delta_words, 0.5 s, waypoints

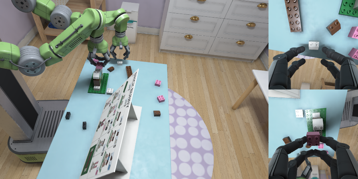R -134 626 729, 2 99 13, -100 1 10, 25, tips 18 -20 146, 18 21 146, -18 6 141, -18 -4 141. L -40 726 912, 0 100 0, -100 0 -8, 42, tips 19 29 147, 18 -29 147, -18 -29 147, -18 29 146. Base. Camera 1498, 5 75 66, 100 -7 0

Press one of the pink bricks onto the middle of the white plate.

R left 17 down 15 away 13 ccw 3 tipleft 1 close 15t500530485i500458476m500475484r500524484 L right 0 open 1t500500500i500500500m500500500r500500500 B500500500
